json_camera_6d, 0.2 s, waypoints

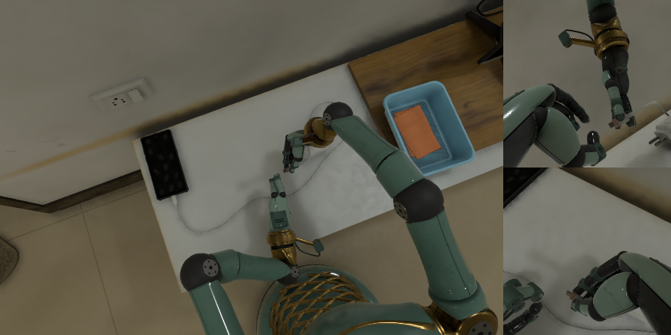R 91 -3 868, -15 83 54, -35 -55 76, 1, tips 13 31 105, 20 45 106, 3 45 106. L 62 31 853, -1 -70 71, 23 69 69, 7, tips 15 -25 91, 15 -53 92, 5 -36 62. Camera 917, -1 -22 -98
{"right": {"position": [0.091, -0.003, 0.868], "rotation": [-0.925, 0.072, -0.373, -0.348, -0.554, 0.756], "gripper": 0.001, "thumb": [0.013, 0.031, 0.105], "index": [0.020, 0.045, 0.106], "middle": [0.003, 0.045, 0.106]}, "left": {"position": [0.062, 0.031, 0.853], "rotation": [0.972, -0.175, -0.154, 0.233, 0.690, 0.686], "gripper": 0.007, "thumb": [0.015, -0.025, 0.091], "index": [0.015, -0.053, 0.092], "middle": [0.005, -0.036, 0.062]}}

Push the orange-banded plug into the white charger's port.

{"right": {"position": [0.112, -0.031, 0.872], "rotation": [-0.900, 0.157, -0.407, -0.412, -0.611, 0.676], "gripper": 0.000, "thumb": [0.015, 0.051, 0.096], "index": [0.017, 0.031, 0.099], "middle": [0.004, 0.036, 0.102]}, "left": {"position": [0.062, 0.031, 0.854], "rotation": [0.973, -0.175, -0.153, 0.232, 0.690, 0.686], "gripper": 0.007, "thumb": [0.015, -0.025, 0.090], "index": [0.015, -0.053, 0.092], "middle": [0.005, -0.037, 0.062]}}
